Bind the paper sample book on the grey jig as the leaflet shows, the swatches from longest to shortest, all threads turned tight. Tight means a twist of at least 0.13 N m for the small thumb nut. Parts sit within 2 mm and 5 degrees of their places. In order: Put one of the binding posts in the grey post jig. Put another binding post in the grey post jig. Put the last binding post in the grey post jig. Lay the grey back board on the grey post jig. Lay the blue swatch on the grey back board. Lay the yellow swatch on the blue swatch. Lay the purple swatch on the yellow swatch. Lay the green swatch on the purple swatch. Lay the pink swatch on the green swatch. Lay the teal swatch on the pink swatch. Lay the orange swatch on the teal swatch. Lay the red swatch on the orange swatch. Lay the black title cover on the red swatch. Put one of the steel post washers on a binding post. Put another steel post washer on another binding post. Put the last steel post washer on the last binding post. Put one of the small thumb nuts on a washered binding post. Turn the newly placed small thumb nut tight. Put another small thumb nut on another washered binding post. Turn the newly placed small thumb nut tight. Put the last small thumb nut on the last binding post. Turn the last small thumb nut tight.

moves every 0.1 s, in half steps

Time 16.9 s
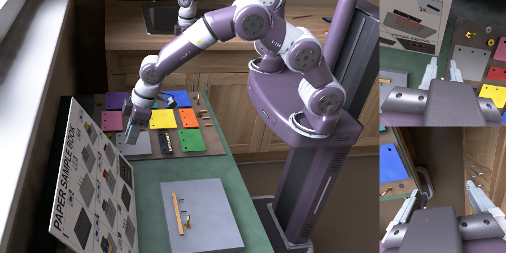C535 R510654601500600500482500598094e554548577 L470659460473596495482500598025e544565463

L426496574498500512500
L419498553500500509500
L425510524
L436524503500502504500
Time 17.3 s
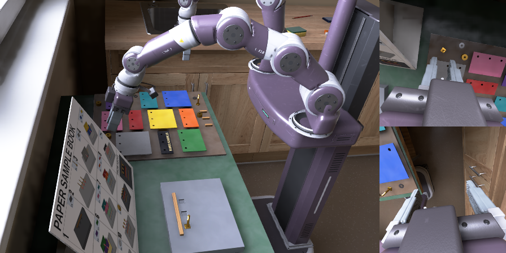C535 R510654602500600500482500598094e554548577 L454660472468595494482500598025e536576470

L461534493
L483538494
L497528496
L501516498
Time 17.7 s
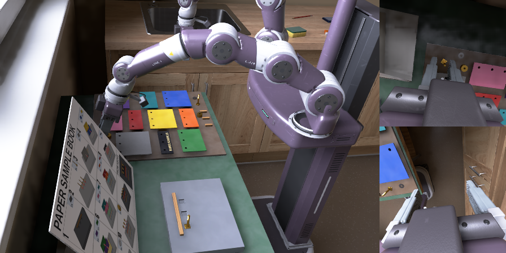C535 R510654601500600500482500598094e554548577 L449667472467594494483500599025e531585470

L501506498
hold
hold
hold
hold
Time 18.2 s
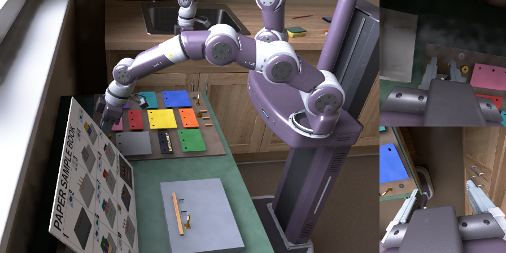C535 R510654602500600500482500598094e554548577 L448668471466594494483500599025e531586470

hold
L504498497
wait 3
L503496504500506500500
L501492507500516500500
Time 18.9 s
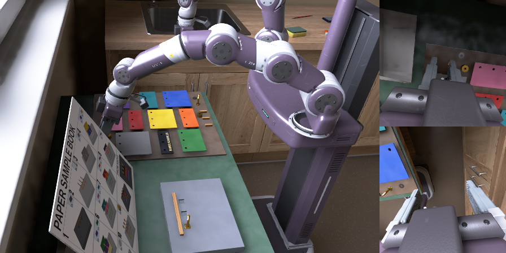C535 R510654601500600500482500598094e554548577 L448668472466594495486500599025e531585470

L501490516500532500500
L500488522500544500500
L500490527502550501500
L500492527502548501500
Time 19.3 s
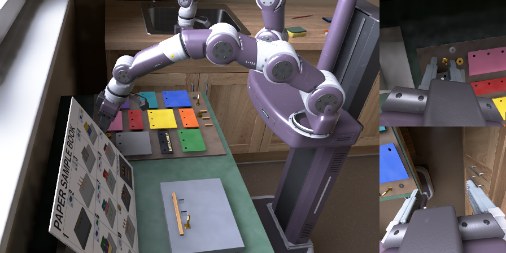C535 R510654602500600500482500598094e554548577 L448666477466594506519500598025e531585469

L499498520500536500500
L499504511500522500500
L503508504502512501500
L503506499502504501500
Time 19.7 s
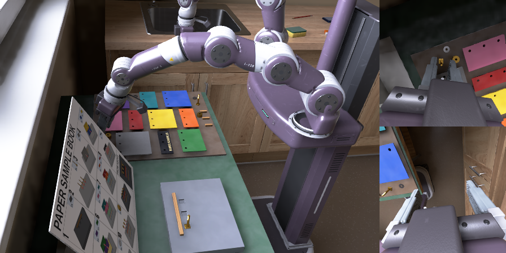C535 R510654602500600500482500598094e554548577 L448668480468594512533500594025e531587469

hold
hold
hold
L503508499
L503518499
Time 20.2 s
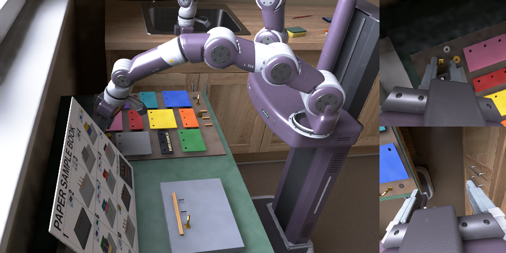C535 R510654602500600500482500598094e554548577 L448669480468594512533500594025e530587469

L500530500
L500536500
L503532499
L503522499
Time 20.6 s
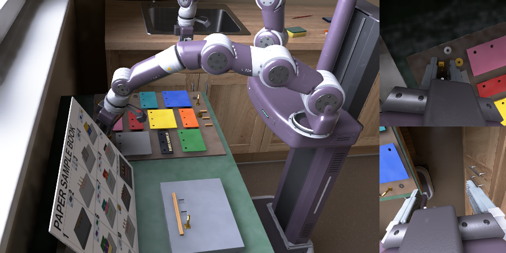C535 R510654601500600500482500598094e554548577 L447676480468594512533500594025e529592469

L503510499
hold
hold
L503498499500500500475
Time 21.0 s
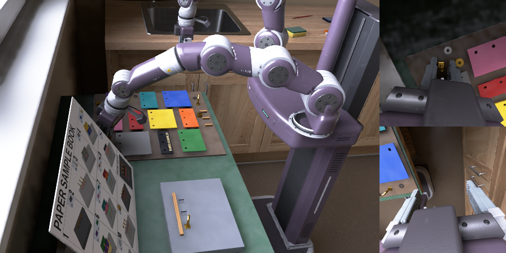C535 R510654602500600500482500598094e554548577 L448677480468594512533500594022e529593469

hold
hold
hold
L503496499
L503488499
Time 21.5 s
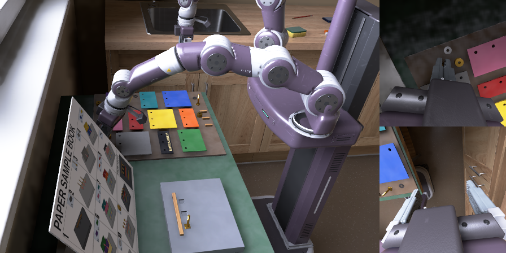C535 R510654601500600500482500598094e554548577 L448677480468594512533500594005e529593469

L504478497
L512462499
L527454500
L555462499500498500500
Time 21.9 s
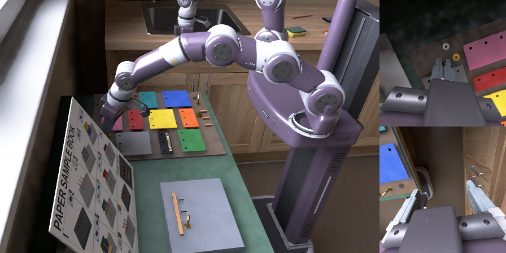C535 R510654601500600500482500598094e554548577 L451669480467594511533500594005e531586469

L579478491
L585490465502494501500
L578496437504492502500
L573498416504490502500
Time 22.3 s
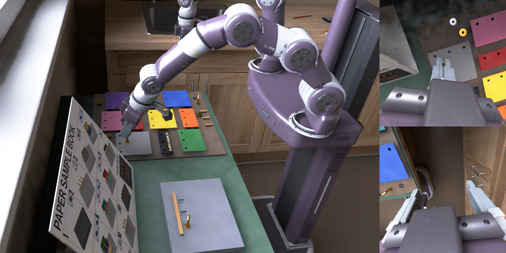C535 R510654602500600500482500598094e554548577 L468667471465593512528499596005e541570465

L570500408504488502500
L569500405504488502500
L568498407504488502500
L568498407503488504500
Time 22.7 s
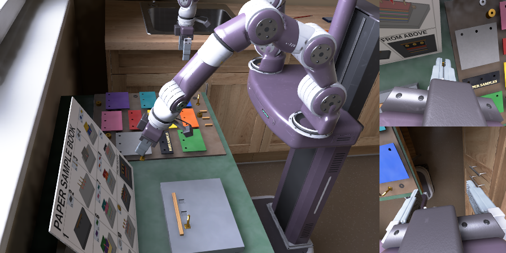C535 R510654601500600500482500598094e554548577 L482667452461591511520496598005e550564455

L568500407503488504500e542486454
L568500407503488504500e538488452
Re501500498 L568500407504488502500e544494455
Re500498500 L568500407505488503500e545500456
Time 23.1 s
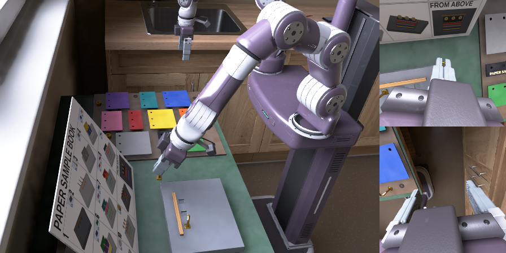C535 R510654601500600500482500598094e554548577 L496667432458590511511494599005e560561445

L566500411503488504500
L567500409503488504500
L566500411503488504500
L555504425503490504500
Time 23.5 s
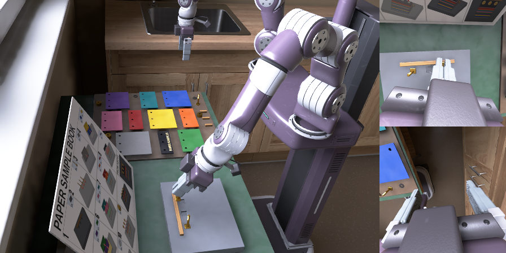C535 R510653601500600500482500598094e554548577 L509667413454588510503491600005e569562436

L539510446502492501500
L522512471500496500500
L508510488
L504506497
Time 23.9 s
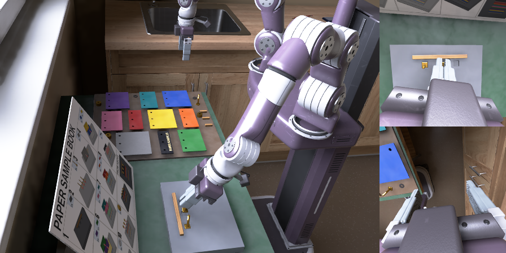C535 R510653601500600500482500598094e554548577 L513670408453588509501490600005e571564432

hold
hold
hold
L501502503
L500506504502498501500
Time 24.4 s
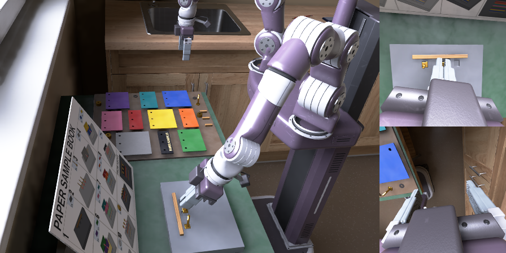C535 R510653601500600500482500598094e554548577 L513670408453588509501490600005e571564432

L500508504
L498510504
L496508503
L496506500
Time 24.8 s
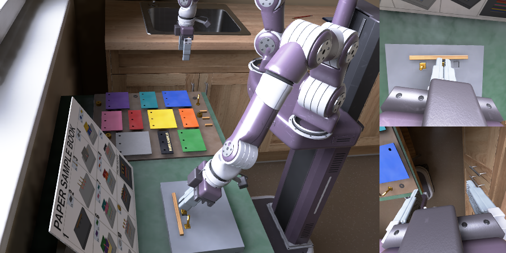C535 R510653601500600500482500598094e554548577 L512673409453588509500490599005e570566432

L496502500
L497502501
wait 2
L500502500
L503502499
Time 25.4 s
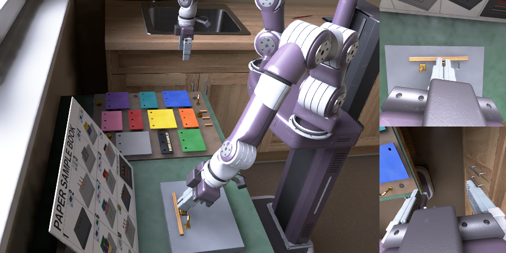C535 R510653601500600500482500598094e554548577 L511673409453588509500490599005e570567432

L505502498
L508500497
L511500497501500498500
L511500497
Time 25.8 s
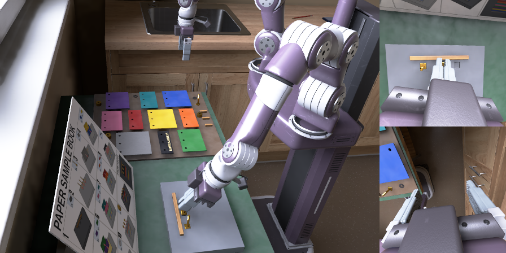C535 R510654601500600500482500598094e554548577 L512673408453588509500489599005e570567431

L505502498497500496500
L500502500495500493500
L499504502491498486500
L496504503489498483500
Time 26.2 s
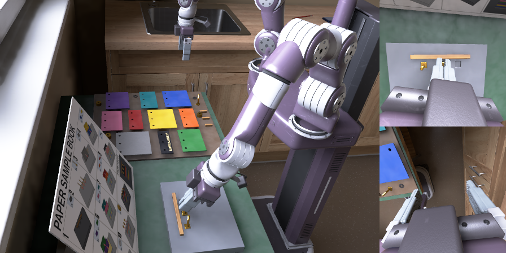C535 R510654601500600500482500598094e554548577 L512674409458591506499493600005e568565432

L496502503489500486500
L496502503491500491500
hold
hold
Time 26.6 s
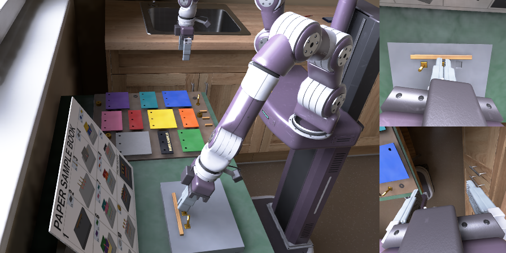C535 R510653601500600500482500598094e554548577 L512674409466594500498500600005e564563433

hold
L500500500500500500520
hold
hold
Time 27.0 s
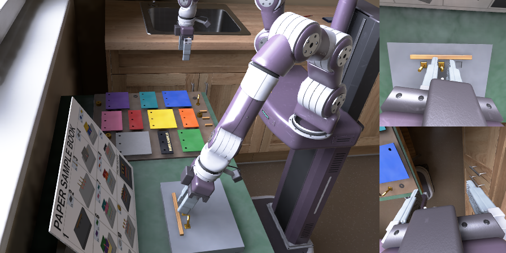C535 R510654601500600500482500598094e554548577 L512674409466594500498500600025e564563433

hold
L502490501
L502478501
L501460503
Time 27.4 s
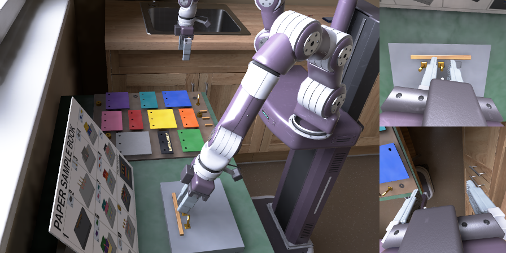C535 R510653601500600500482500598094e554548577 L512672409466594500498500600025e565562434

L502442505
L505440521501500498500
L507452547502498496500
L507472573503498495500
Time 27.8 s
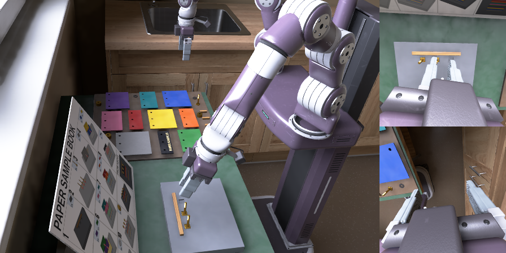C535 R510653601500600500482500598094e554548577 L512661414466594500497500600025e569554440

L510490595502498492500
L510502607502498492500
L511506609502496492500
L511504609502496492500e488484550
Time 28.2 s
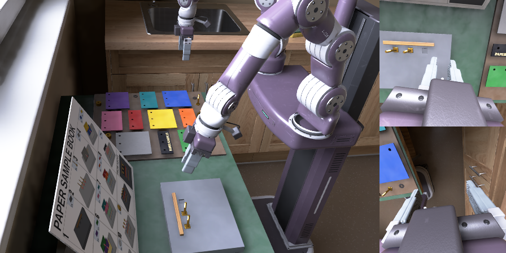C535 R510654601500600500482500598094e554548577 L514661435472596499495500600025e569549450

Re500500500 L513504610502498492500e487486552
L512504612504498493500e489490553
L512506612504496493500
L512504612504496493500
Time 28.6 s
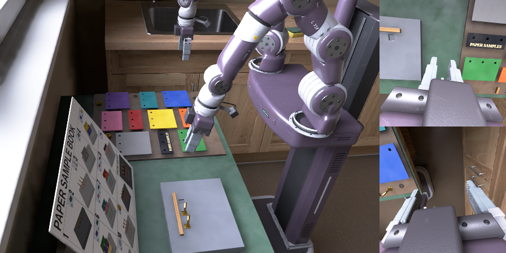C535 R510653601500600500482500598094e554548577 L516662458477597498492500600025e567547462

L513506615503498490500
L513506615503498490500
L513506615504496493500
L513506610504496493500
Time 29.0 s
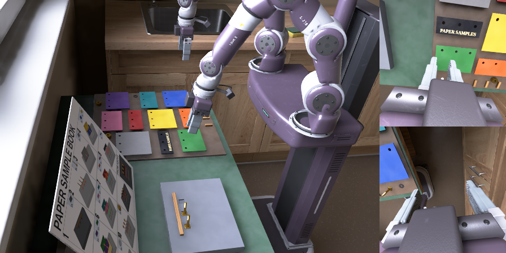C535 R510654601500600500482500598094e554548577 L518663482483599498489500599025e566548474

L514504608504498493500
L515504611505498491500
L513506610505498491500
L513506610505496491500
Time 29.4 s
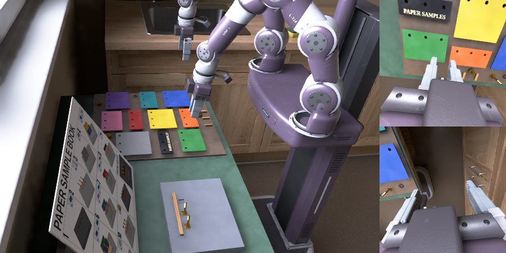C535 R510654602500600500482500598094e554548577 L521664505489599498487500599025e565551486

L513506610502496492500
L513504610502498492500
L514504608505498491500
L512504607505496491500
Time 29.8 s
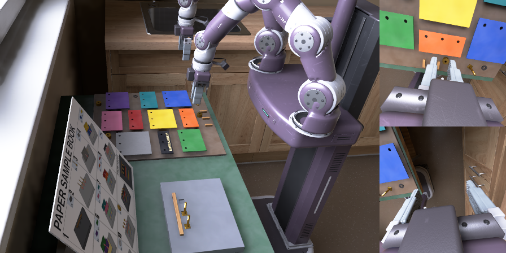C535 R510654602500600500482500598094e554548577 L523665529495600498485501599025e563557499

L512506607504496493500
L512510594504498493500
L511514571503498495500
L507516539
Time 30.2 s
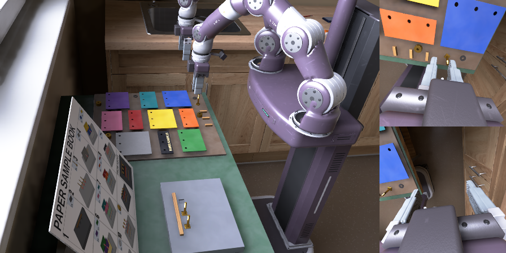C535 R510654602500600500482500598094e554548577 L525667548500600499482501598025e562565510

L503512515
L503508504
hold
hold
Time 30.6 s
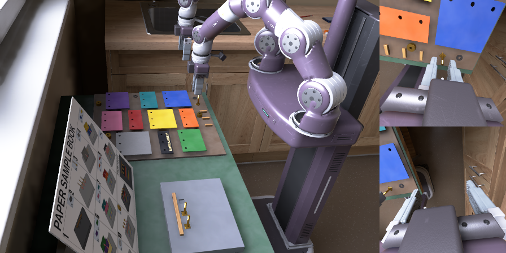C535 R510654601500600500482500598094e554548577 L525669550500600499482501598025e562567511

hold
L503506499
L503516499
L503530499
L501536498503498499500
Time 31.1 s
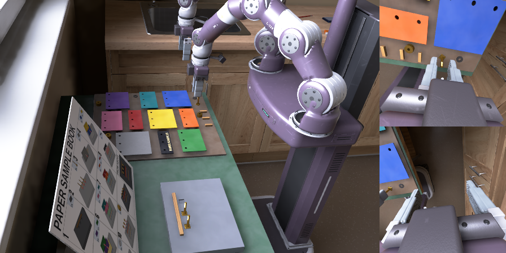C535 R510654601500600500482500598094e554548577 L525673551500600499482501598025e561569512

L501530498
L503520499
L503510499
hold
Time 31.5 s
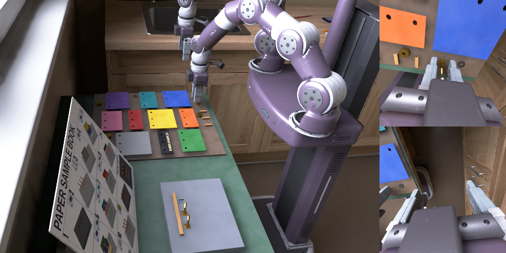C535 R510654601500600500482500598094e554548577 L525678551500600500481500598025e559572513

hold
L503498499500500500475
hold
hold
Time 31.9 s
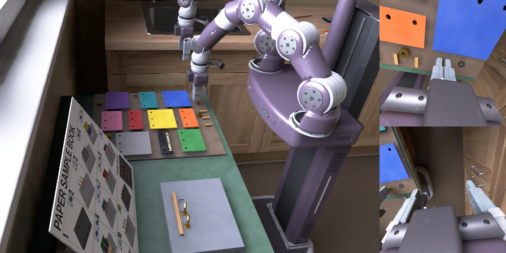C535 R510654602500600500482500598094e554548577 L525678551501600500481500598005e559572513

L501498498
L501496498
L501490498
L502480496
L501464489
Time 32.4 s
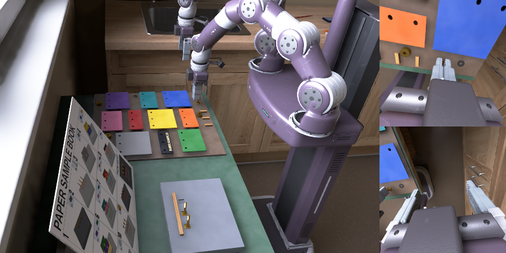C535 R510654602500600500482500598094e554548577 L525676550500600501481499598005e560571513

L500454478498498499500
L496462451498494499500
L493478422496492498500
L491492403496490498500
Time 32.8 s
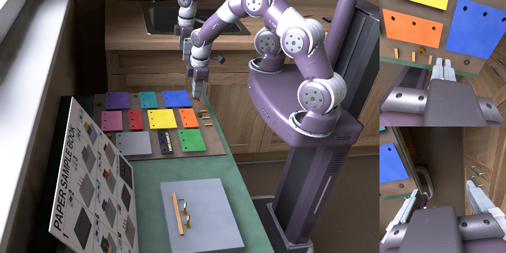C535 R510654602500600500482500598094e554548577 L524669541501600500478500598005e561564506

L490498393495488497500
L490500389496488495500
L490500389495488497500
L490498389495488497500
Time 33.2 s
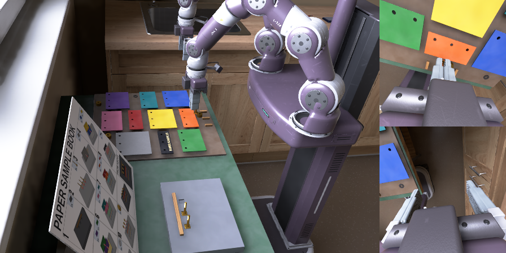C535 R510654601500600500482500598094e554548577 L521669518503600498469503595005e558559494

L491500392495488497500
L490500389495488497500
L490500389495488497500
L489500391495488497500
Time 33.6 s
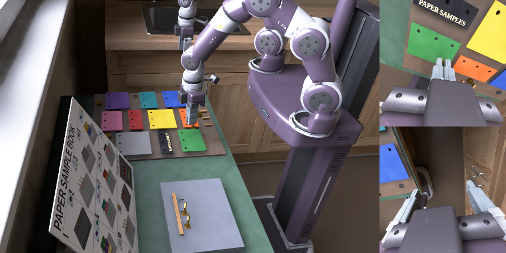C535 R510654601500600500482500598094e554548577 L518669495506600496461506592005e556557482

L490500393495488497500
L491500392495488497500
L489500391494490499500
L490500389494488499500
